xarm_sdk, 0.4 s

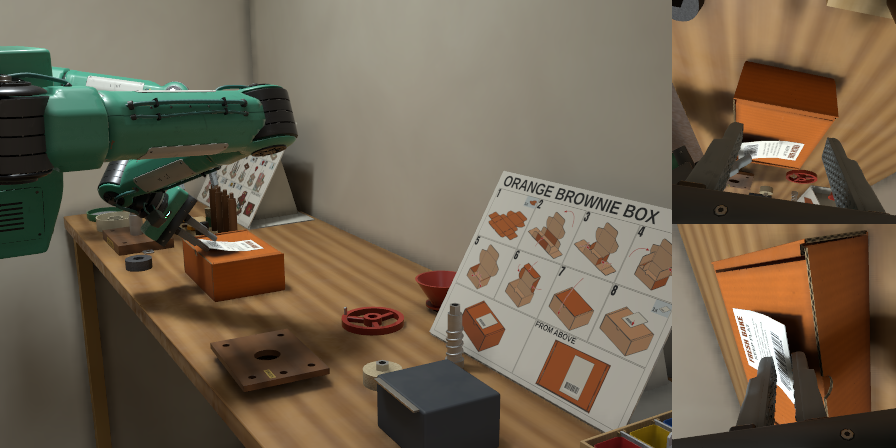R 455 157 100, 75 -1 -66, -66 3 -75, 14. L 509 360 175, 1 -54 -84, 100 -1 1, 66. Base. Camera -32 -1345 521, 45 86 -24, 88 -47 -3
right.set_servo_cartesian([454.7, 156.6, 99.8, -131.0, 0.7, -91.5])
right.set_gripper_position(108)
left.set_servo_cartesian([508.6, 360.2, 174.9, 179.3, 32.6, 89.3])
left.set_gripper_position(512)
base.move(0.0, 0.0, 0.0)

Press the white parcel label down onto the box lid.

right.set_servo_cartesian([443.2, 100.2, 124.4, -154.9, 0.7, -91.7])
right.set_gripper_position(172)
left.set_servo_cartesian([508.6, 360.2, 175.0, 179.3, 32.6, 89.3])
base.move(0.1, 0.0, 0.0)
